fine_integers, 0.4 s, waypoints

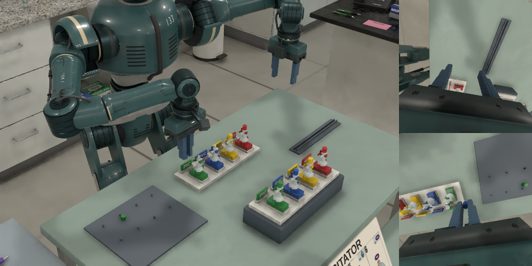R 432 -97 125, 1 0 -100, 20 -98 0, 12. L 340 344 187, 0 -1 -100, 98 19 0, 60. Base. Camera 1382 -754 946, -67 50 -55, 59 81 1
43239,-9653,12472,-31232,-3095,-112,1195,33955,34388,18703,19942,24162,-53,6044,0,0,0

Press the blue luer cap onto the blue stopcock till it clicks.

41364,236,12732,-31308,-3051,-140,661,33929,34343,18735,19972,24223,-132,6044,-52,13,0
